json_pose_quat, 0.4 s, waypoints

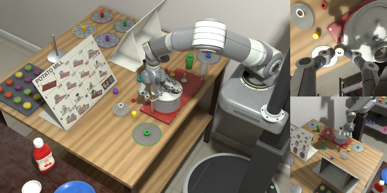R 478 167 142, 0 1 -100, -59 -81 -1, 21, tips 0 -21 177, 30 126 155, 0 23 180, -30 129 153. Camera -149 1188 1373, 38 -58 -72, -84 -55 0
{"arm": {"position": [0.478, 0.167, 0.142], "rotation": [0.003, -0.951, 0.310, 0.000], "gripper": 0.021, "thumb": [0.000, -0.021, 0.177], "index": [0.030, 0.126, 0.155], "middle": [0.000, 0.023, 0.180], "ring": [-0.030, 0.129, 0.153]}}

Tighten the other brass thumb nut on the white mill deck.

{"arm": {"position": [0.478, 0.165, 0.142], "rotation": [0.000, -0.712, 0.702, 0.001], "gripper": 0.006, "thumb": [0.000, -0.011, 0.173], "middle": [0.000, 0.015, 0.177]}}
